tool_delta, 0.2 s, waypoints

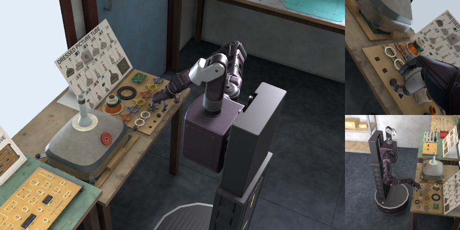R -20 1317 1383, 0 100 0, -99 0 12, 29, tips 13 18 104, 20 61 106, 5 60 105, -8 34 56, -18 33 50. Base. Camera 2067, 2 70 72, 100 -3 0

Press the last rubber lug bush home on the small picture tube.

R500500500500500500501t500500501i500500500r500500499l500500500 B500500500
